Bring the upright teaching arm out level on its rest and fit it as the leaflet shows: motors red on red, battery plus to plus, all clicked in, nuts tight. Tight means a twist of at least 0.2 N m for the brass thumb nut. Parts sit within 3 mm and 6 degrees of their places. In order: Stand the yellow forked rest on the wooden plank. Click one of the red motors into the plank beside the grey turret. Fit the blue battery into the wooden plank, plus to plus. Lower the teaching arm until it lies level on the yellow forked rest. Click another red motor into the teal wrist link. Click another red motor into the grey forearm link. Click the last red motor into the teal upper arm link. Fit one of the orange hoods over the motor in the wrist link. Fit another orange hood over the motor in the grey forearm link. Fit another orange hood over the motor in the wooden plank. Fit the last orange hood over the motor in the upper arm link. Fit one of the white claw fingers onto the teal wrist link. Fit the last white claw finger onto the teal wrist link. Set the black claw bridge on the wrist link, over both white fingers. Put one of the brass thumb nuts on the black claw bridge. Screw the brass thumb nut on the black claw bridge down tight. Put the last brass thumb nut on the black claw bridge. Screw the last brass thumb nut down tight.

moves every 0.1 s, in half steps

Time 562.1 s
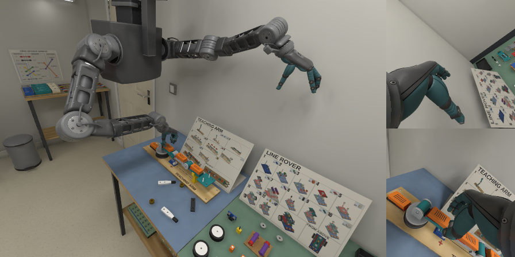C528 R476647470501600500562500579046t515516624i524577626m506577625r490541564e401580386 L599536415525596515416514552096t515512623i521394624m504394625r487393622e521513498

R503520395501440502500r500499502
R506524395501440502500
R506524395501440502500
R506526395501438502500
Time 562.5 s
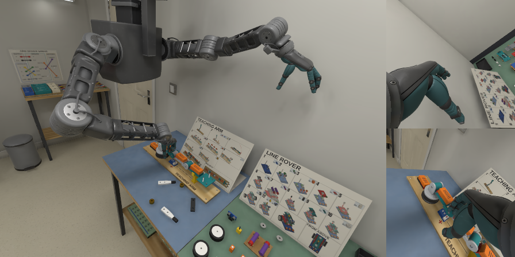C528 R477652448501600500524500597045t515517624i524577626m506577625r490540566e408567376 L599536415525596515416514552096t515512623i521394624m504394625r487393622e521513498

R505532401501440502500
R505542411500446500500
R502554436500460500500
R500562460500476500500
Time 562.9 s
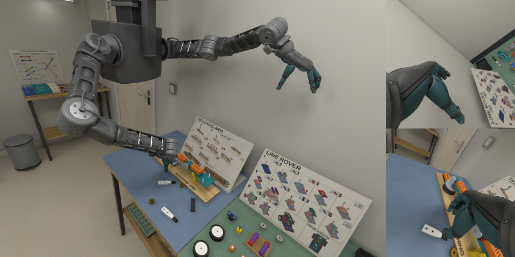C528 R477660430500600500487500599045t515517624i524577626m506577625r490540566e413567378 L599536415525596515416514552096t515512623i521394624m504394625r487393622e521513498

R500560483500488500500
R501548494
R502528499
hold
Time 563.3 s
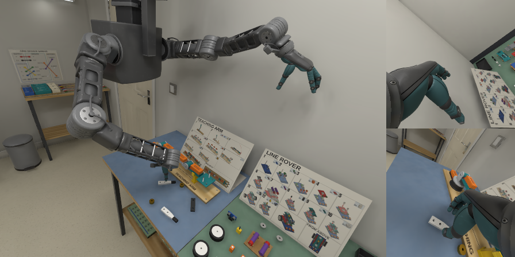C528 R477669428500600501482499598045t515517624i524577626m506577625r490540566e416572381 L599536415525596515416514552096t515512623i521394624m504394625r487393622e521513498

hold
hold
R492516499498500501500t500505500i500494500m500495500
R483532498
